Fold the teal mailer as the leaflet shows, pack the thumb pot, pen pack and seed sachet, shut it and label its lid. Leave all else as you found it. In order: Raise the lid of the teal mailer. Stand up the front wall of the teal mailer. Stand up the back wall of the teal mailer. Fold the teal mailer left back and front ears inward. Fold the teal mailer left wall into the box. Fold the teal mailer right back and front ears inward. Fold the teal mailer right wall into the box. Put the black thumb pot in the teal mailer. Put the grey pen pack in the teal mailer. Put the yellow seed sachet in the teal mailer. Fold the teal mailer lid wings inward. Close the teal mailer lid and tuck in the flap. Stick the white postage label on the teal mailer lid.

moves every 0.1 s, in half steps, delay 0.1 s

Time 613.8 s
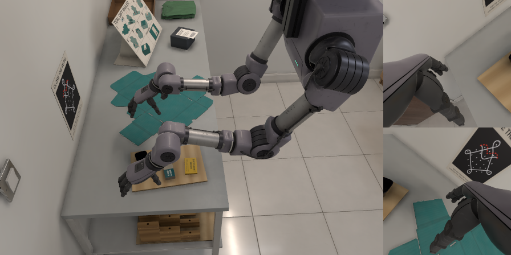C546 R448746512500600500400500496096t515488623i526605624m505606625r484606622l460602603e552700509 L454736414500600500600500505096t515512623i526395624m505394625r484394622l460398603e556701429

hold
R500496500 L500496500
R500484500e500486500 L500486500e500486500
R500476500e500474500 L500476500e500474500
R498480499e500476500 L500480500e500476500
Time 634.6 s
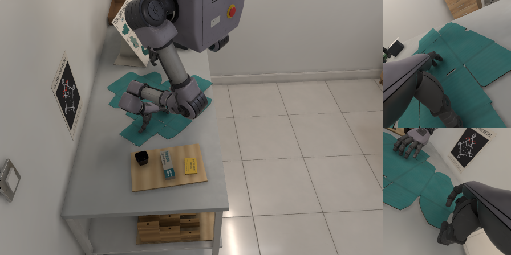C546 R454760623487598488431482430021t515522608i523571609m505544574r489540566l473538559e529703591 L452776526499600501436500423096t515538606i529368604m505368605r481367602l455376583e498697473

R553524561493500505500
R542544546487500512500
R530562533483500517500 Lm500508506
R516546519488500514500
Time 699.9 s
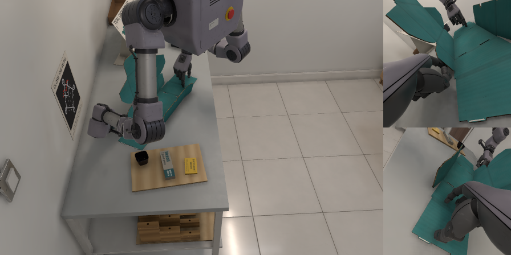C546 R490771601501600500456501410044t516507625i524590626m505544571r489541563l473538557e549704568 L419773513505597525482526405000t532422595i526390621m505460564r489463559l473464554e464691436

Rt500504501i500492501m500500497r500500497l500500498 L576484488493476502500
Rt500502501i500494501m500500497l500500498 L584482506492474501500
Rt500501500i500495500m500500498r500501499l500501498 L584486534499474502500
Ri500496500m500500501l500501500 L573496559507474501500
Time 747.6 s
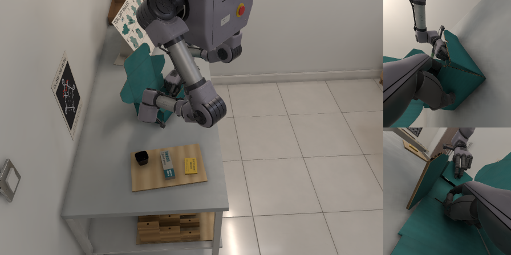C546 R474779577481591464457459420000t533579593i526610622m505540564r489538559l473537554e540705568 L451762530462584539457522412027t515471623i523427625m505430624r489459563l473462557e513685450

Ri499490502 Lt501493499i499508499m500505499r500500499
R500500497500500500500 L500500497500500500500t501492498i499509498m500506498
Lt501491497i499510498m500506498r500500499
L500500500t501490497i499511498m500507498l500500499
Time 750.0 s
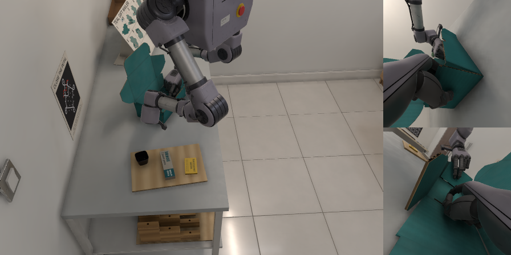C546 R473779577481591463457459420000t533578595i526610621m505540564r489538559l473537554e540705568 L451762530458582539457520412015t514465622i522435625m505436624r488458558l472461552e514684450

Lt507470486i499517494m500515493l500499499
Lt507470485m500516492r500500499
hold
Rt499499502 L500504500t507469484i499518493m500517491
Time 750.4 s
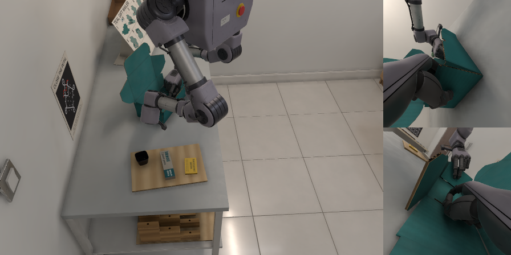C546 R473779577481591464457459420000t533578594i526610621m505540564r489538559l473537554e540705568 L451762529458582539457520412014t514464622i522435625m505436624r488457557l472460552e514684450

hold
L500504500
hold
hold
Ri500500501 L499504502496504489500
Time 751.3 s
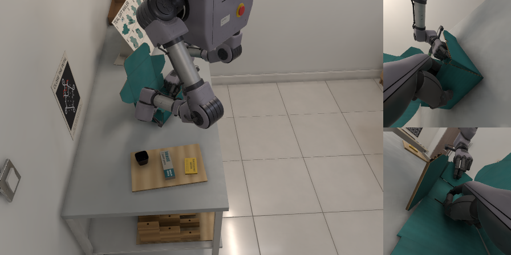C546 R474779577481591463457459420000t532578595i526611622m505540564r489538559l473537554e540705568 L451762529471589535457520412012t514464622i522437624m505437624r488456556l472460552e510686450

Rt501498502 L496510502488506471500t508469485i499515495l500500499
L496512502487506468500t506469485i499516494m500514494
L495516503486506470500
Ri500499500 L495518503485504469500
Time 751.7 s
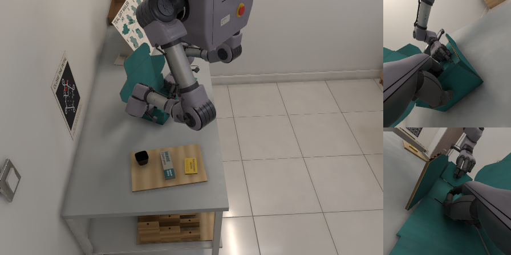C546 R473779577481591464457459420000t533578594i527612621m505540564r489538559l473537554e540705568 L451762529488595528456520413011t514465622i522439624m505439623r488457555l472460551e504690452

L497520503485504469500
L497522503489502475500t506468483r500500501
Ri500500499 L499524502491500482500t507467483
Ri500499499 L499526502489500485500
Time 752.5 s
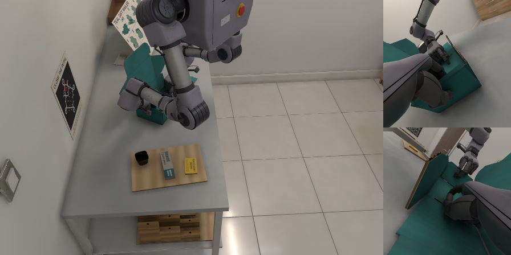C546 R473779576481591464457459420000t533578594i527611621m505540564r489538559l473537554e540705568 L451761530501599517455516412007t512466623i521444622m505444622r488457554l472460551e499695458

Rt500497503i500499501
hold
hold
Rt500497504 L500526500504496498500
L503524500511492512500
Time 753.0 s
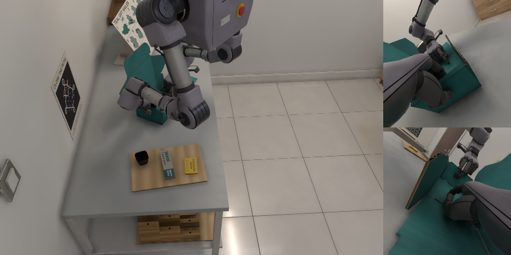C546 R473779576481591463457459420000t533578594i526610621m505540564r489538559l473537554e540705568 L450762530499599517454515412007t513466623i521444622m505444622r488457554l472460551e500695459

L506522500516492516500
L508518499517494520500
L510514501521492525500t505469484
L509510502522492526500
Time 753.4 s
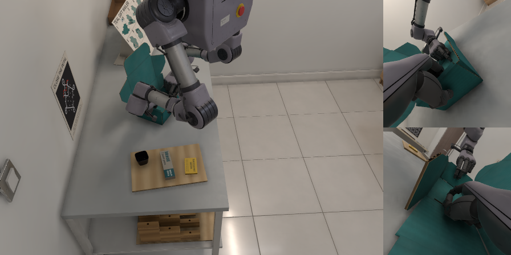C546 R473779576481591463457459420000t533578595i526610622m505540564r489538559l473537554e540705568 L450762530480594528456517412005t514464622i521444622m505443622r488456556l472460551e506691454

L507506504521494528500
L507504504521494528500
L506504502514496517500t507467484i499515495m500515493
Rt500498502
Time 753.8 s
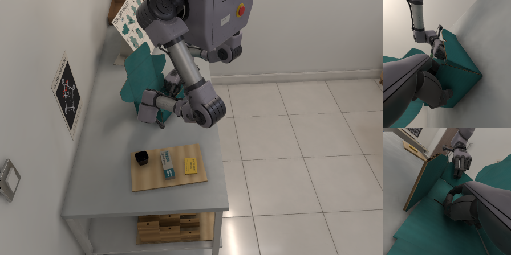C546 R474779577481591463457459420000t533577595i526610622m505540564r489538559l473537554e540705568 L450762530460583539456520413005t513462621i521443622m505441623r488457556l472460551e512685450

Li499516494m500517491
hold
L500502503
Rt500499501
hold
Ri500500499
L500504500
hold
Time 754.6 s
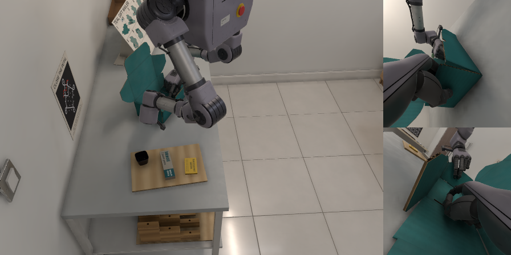C546 R473779577481591463457459420000t533578595i526610621m505540564r489538559l473537554e540705568 L450762530460582540456521413004t513462622i521443623m505442624r488457556l472460551e512685449

L500504500
Ri500500501
L498506499
hold
hold
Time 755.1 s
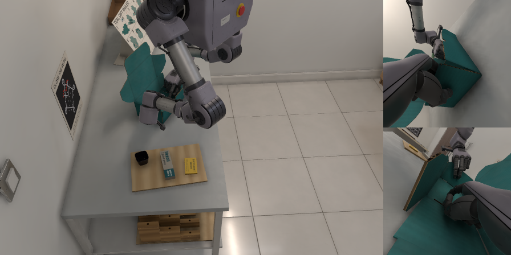C546 R474779577481591464457459420000t533578595i526610621m505540564r489538559l473537554e540705568 L450762530460582540456521413004t513461622i521443623m505441624r488457556l472460551e512685449

L497506500495502491500
L496506502490504481500m500518490
Rt501499501 L496506502488506477500
L496508502487506476500
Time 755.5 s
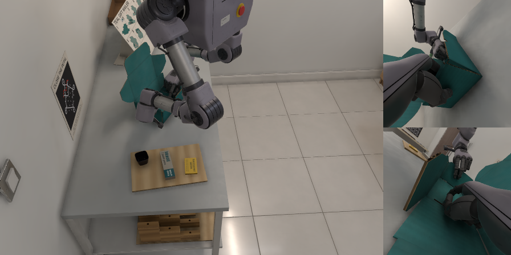C546 R474779577481591464457459420000t533578595i526610621m505540564r489538559l473537554e540705568 L450762530468587537456521413004t513461622i521443624m505442624r488457556l472460551e510686450

L494510500487506476500
L496512502487506476500
Rt500499502i500499500 L496514502485504474500t506468482i499515493m500515492
L496516502485504472500
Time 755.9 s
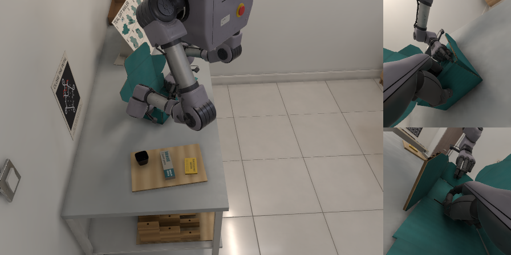C546 R473779577481591464457459420000t533578594i526610621m505540564r489538559l473537554e540705568 L450762530485594530455521413004t513462622i521443624m505442623r488456555l472460551e505690451

L496518502485506472500
Ri500499500 L495520503483506470500
L496524502485502474500
L497526500487500481500
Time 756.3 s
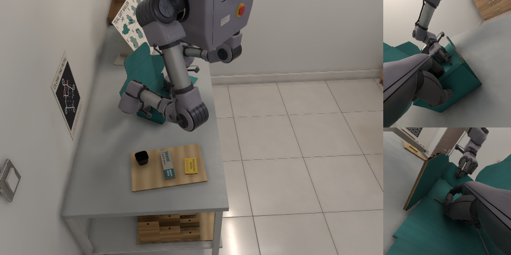C546 R473779576481591464457459420000t533579595i526610621m505540564r489538559l473537554e540705568 L450761530499597523454520414004t513463623i521444623m505444623r488456555l472460551e498694454

Rt500498502 L501528498488500487500
L500530500488500487500
L500530500487498484500
Rt500497502i500498501 L500530500487498484500
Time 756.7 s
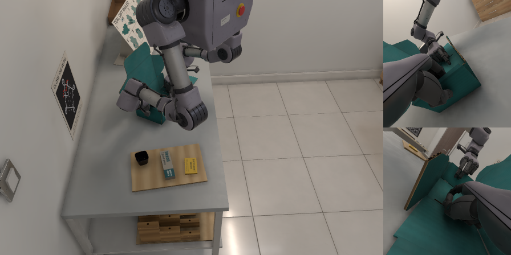C546 R473779576481591464457459420000t533579595i526610621m505540564r489538559l473537554e540705568 L450761530501598519453517413004t512463623i521445623m505445623r488457554l472460551e498695457

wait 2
Ri500499501
hold
R502502501t500497503 Lt505473488i499510495m500509495r500500501
Ri500499500 L498530499492500485500t502490497i500503499m500503499
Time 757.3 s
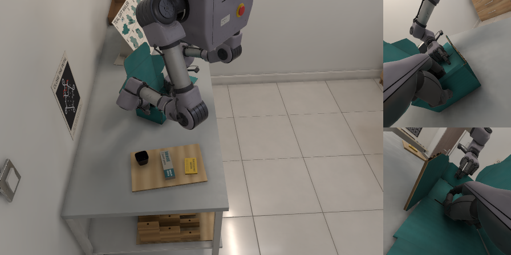C546 R473779576481591463457459420000t533578594i526610622m505540564r489538559l473537554e540705568 L450761530501598517454516413004t512463623i521445623m505445623r488457554l472460551e498696458

L497528500t500501500i500499500m500499500r500500501
L496526502r500500501
L493524502493500486500i500499500m500499500
L494516500t500499499i500499500m500499500
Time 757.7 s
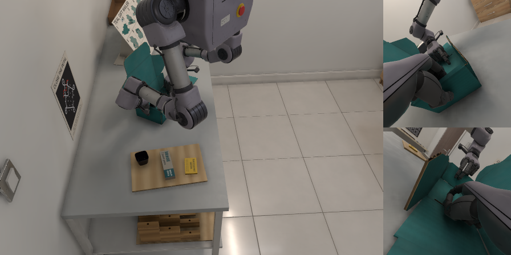C546 R473779576481591463457459420000t533578594i526610621m505540564r489538559l473537554e540705568 L450761531503599516453516413010t512468624i521443623m505443623r488457553l472460551e497696459

Rt500497503 L496510499495500491500t500498499
L496504499
L497500500t503500501i500496502m500497502r500503510l501503509
L497506500t503494499i500500501m500501500r501503511l501503508
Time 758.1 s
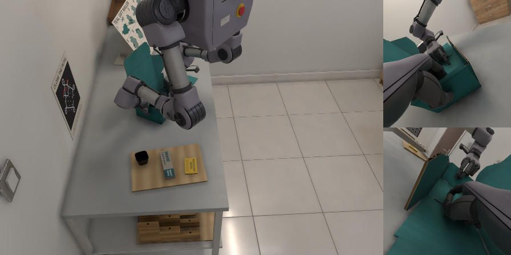C546 R473779576481591464457459420000t533578594i526610621m505540564r489538559l473537554e540705568 L449761531506599514453515413012t512468623i522441624m505441623r488457554l472460551e496697460

L500514500t503487497i500505499m500505499r500501507l500501504
L501520498t501485495m500508496r500499501l500500498
L503526500t501490497i500503498m500503498r500499498
L503532500t501493498i500501500m500501500r500499498l500500498
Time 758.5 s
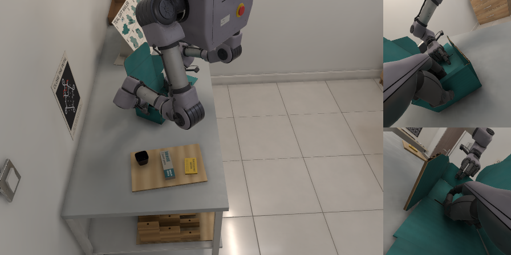C546 R473779576481591464457459420000t533578595i526610621m505540564r489538559l473537554e540705568 L449761531506599515453516413006t514465623i521444624m505444623r488458559l473462556e495697460

L504534498t501495499i500498500m500499501l500500498
Rt500498503 L503534497t501495499i500498501m500499501l500499498
Lt501496500i500498501m500499501r500502501
Rt500498503 Lt500496500i500498501m500498501r500502503l500499500
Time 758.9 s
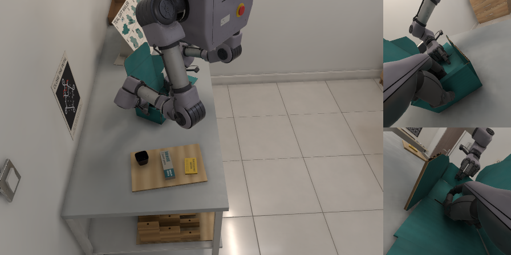C546 R473779577481591464457459420000t533578594i526610621m505540564r489538559l473537554e540705568 L449762531504599515453515413010t515468624i521442624m505443624r488456556l473462553e496697461

Lt500497500r500502504
Lt500499500i500500501m500500501r501503510l500501506
L501526493494498492500i500503501m500503501
L500520494i500504500m500504500
L501516498492498491500i499507500m500501500
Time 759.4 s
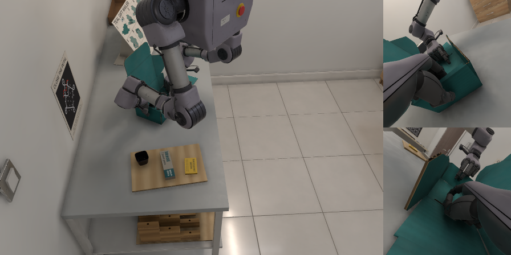C546 R473779577481591464457459420000t533578595i526610621m505540564r489538559l473537554e540705568 L449761531503599515453514413012t515469625i521441626m505442625r488458558l473462558e497697461

L501512498491500492500t500495499i500503499m500502499
L501512498t501490497i500506497m500505497r500500505l500500499
L501512498t501485495i499508496m500508496r500499501l500500497
Lt501485495r500499499
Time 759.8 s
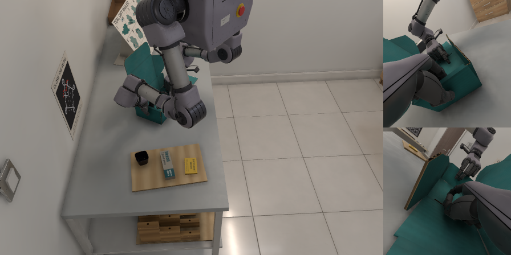C546 R473779577481591464457459420000t533578595i526610621m505540564r489538559l473537554e540705568 L449761531504599512453513413009t515467624i521442626m505442626r489460560l473462559e497697462

Li499508497r500499498
Lr500499498l500500498
Rt500497502 Lt502486496l500500498
Li500505498m500504498l500500498
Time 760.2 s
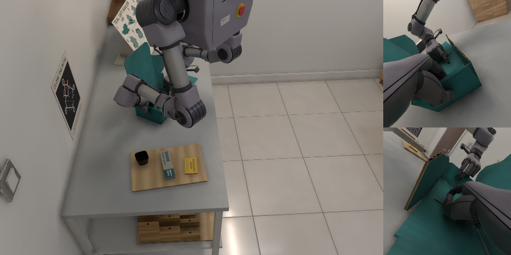C546 R473779577481591464457459420000t533578595i526610621m505540564r489538559l473537554e540705568 L449761531504599511453512413006t515466624i521445625m505445625r488457558l473462556e497698462

Lr500501499l500499498
L501510498500498497500l500499498
Ri500499501 L501514498498498499500l500499498
L501518498r500501499l500499498
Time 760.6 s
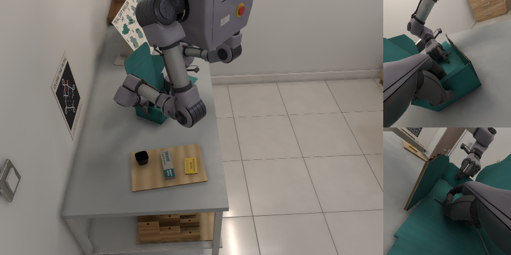C546 R473779577481591464457459420000t532578594i526610621m505540564r489538559l473537554e540705568 L449761531504599511453511413005t515465624i521445625m505445624r488456557l473462553e497698463

L501522498497500497500
L503526497
L503530497495498496500
L503532497
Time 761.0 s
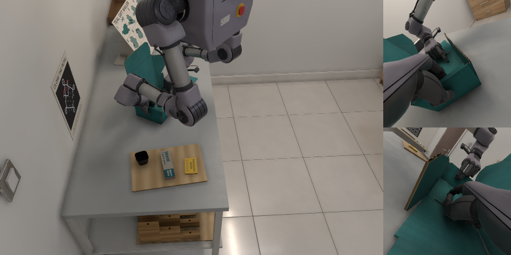C546 R473779577481591464457459420000t532578594i526610622m505540564r489538559l473537554e540705568 L448762531502600510452509413005t515466624i521446624m505446624r488456556l472461551e498698464

Ri500499500 L503532497497498495500
Rt501498503
Ri500500499
Ri500499500
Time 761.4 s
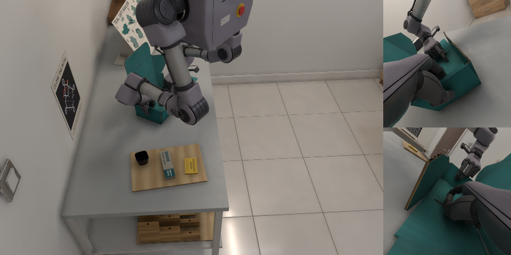C546 R473779577481591464457459420000t533578595i526610621m505540564r489538559l473537554e540705568 L448762531501600508452508413005t515466624i521446624m505446624r488456555l472461551e499698466

Rt500498502
hold
Lt501489497l500499500
L501528496t500496499i500501500m500501500
L501526496496498492500t500501500i500499500m500499500l500501500
L502524494l500501500
L501522493495498493500i500499500m500498500r500500501
L501522493t500500499i500498500
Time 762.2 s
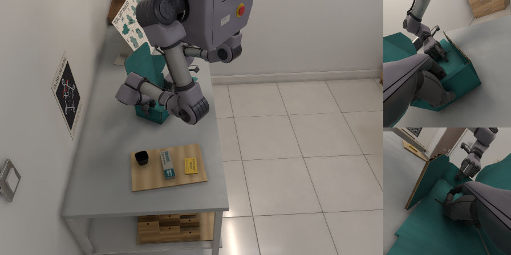C546 R473779577481591464457459420000t533578594i526610621m505540564r489538559l473537554e540705568 L449762532501600508452507413009t515469625i521445624m505445624r488457555l473461551e500698467

L501524493495498493500t500501500i500498500m500498500
L501526493494498495500i500498500
L501528493
L501528493495498493500
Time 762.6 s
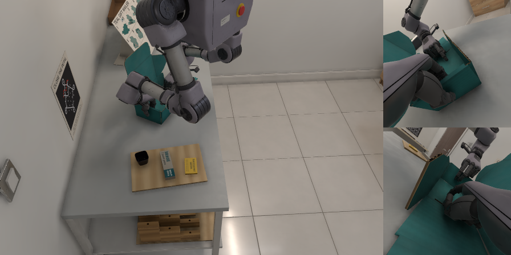C546 R473779577481591464457459420000t533578594i526610621m505540564r489538559l473537554e540705568 L449762532499600506452505412012t515470625i521443624m505443624r488457553l473461551e501698468

L501530490495498493500t501499499r500499503
Lr500499504
Ri500498501 Lr500498505
L501528490495500491500t500498500
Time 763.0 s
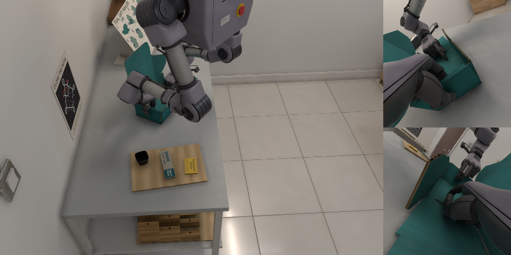C546 R473779577481591464457459420000t533578594i526610621m505540564r489538559l473537554e540705568 L449763532498600505453504412013t516470624i521443624m505443624r488457553l473461551e502698469

Rt500497503 Lt500498500
Lr500498505
Lr500499504
L502526491496498489500r500499505
L502520491499498489500
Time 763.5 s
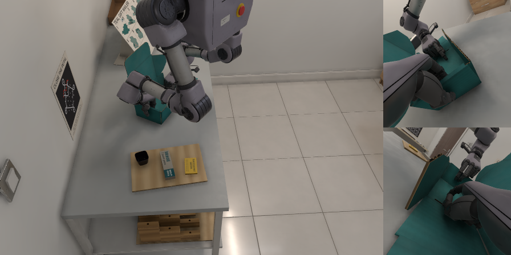C546 R473779577481591464457459420000t533578595i526610621m505540564r489538559l473537554e540705568 L448763532497600505452503412012t516470624i521443624m505443624r488457554l473461551e502698469

L501516490r500498505
Rt500498502 L501512493499500489500r500498505
L502516494501500490500
L501522496501500490500
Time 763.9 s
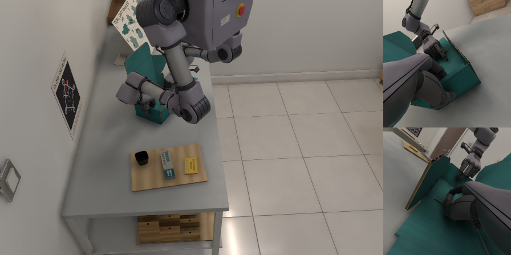C546 R473779577481591464457459420000t533578595i526610622m505540564r489538559l473537554e540705568 L448762531500600506453506412011t516469624i521443624m505443624r488456556l473461551e500698467

Ri500499500 L501526496499500492500
L501530496501498493500
Rt500499502 L502534494
Ri500500501 L501540493496500492500
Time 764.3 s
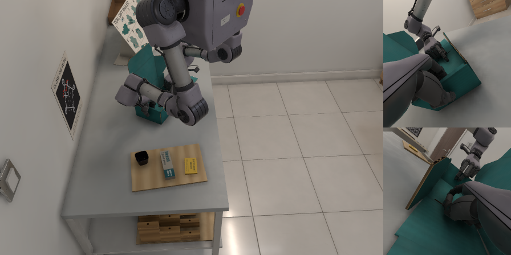C546 R473779577481591464457459420000t533578595i526610621m505540564r489538559l473537554e540705568 L448762532501599510453509412011t516469624i521443624m505443624r488456556l473461551e499698465

hold
Lt499498500r500499503
Ri500501500
Ri500500499 L501540490495498488500t499497500
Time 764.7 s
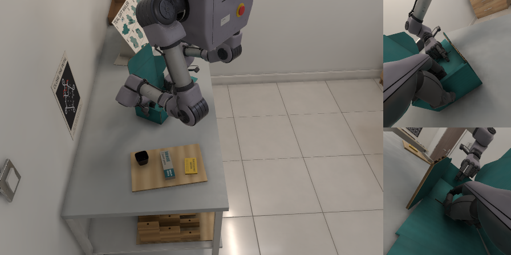C546 R473779577481591464457459420000t533578595i526611622m505540564r489538559l473537554e540705568 L448763532500599511452510413012t516470624i521443624m505443624r488456556l473461551e499697464

Ri500499500
Ri500499500 L501538490
Ri500498500 Lt500496499
Rt501497502i500499500 L502528491493500489500t500500499i500495500m500495500r500500505l500500501
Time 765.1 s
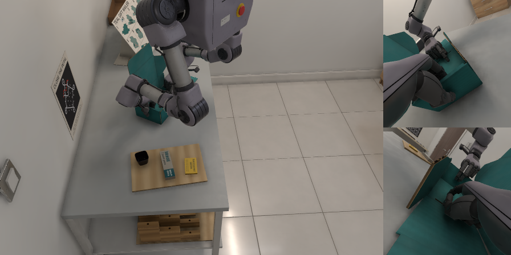C546 R473779577481591464457459420000t533579594i527611621m505540564r489538559l473537554e540705568 L448763532500599512453510413012t515470625i521443624m505443624r488456555l473461551e499697464

Ri500498500 L502514491491500489500t500503499i501491501m500491501r500500508l500501504
L502498494m500491501r500501510l500501505
L501486498494498492500t500504500i501494501r500502514l500501505
Rt500498502i500498501 L503486500499500492500r500501512l500500504
